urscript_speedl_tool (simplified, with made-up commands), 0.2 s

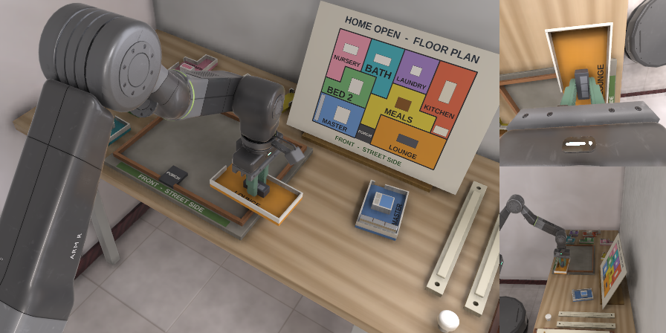R 28 754 672, 0 100 -1, -59 -1 -81, 22. Base. Camera 842, 1 72 69, 100 -2 0

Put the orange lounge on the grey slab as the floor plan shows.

speedl(in_tool([-0.230, 0.013, 0.001, 0.00, 0.02, -0.12]), a=5)
rq_move(218)
set_base([0.000, 0.000, 0.00])
